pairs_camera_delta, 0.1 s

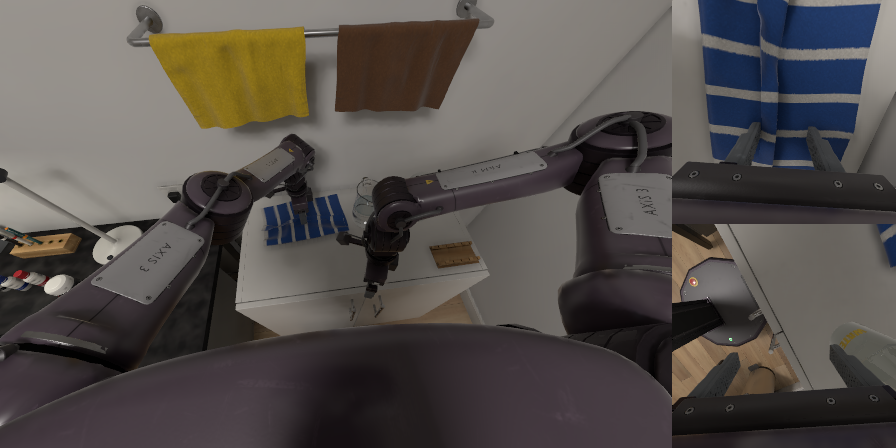R 98 133 606, -1 54 84, 23 -82 53, 110. L -122 -36 810, 1 57 82, -23 -80 55, 56. Base. Camera 1041, 0 -54 -84

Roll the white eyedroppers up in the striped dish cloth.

R: position x=+0 y=+0 z=+0 | L: position x=-1 y=-7 z=+6 rotation rx=+1.4 ry=-0.5 rz=+0.3 | base forward=+0 left=+0 turn_left=+0.0
